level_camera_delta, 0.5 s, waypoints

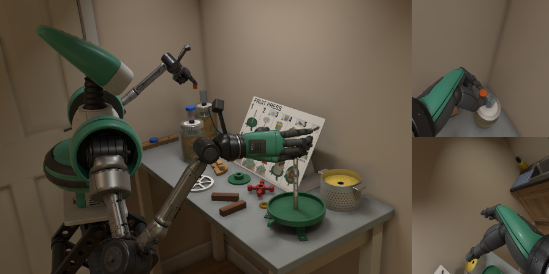R 168 408 1033, 60 15 79, 80 -7 -59, 96, tips 15 -12 123, 21 106 124, 4 106 125, -13 107 122, -28 104 102. L -100 522 2061, 60 75 26, 38 1 -92, 7, tips 15 -31 124, 16 -62 125, 7 -45 62, -10 -42 56, -22 -41 51. Base. Camera 820, -3 36 93, 100 8 0

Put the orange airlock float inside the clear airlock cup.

R500500500500498500500 L519506509500497500493t502492498i500506499m500500501r500500500l501501500 B500499500
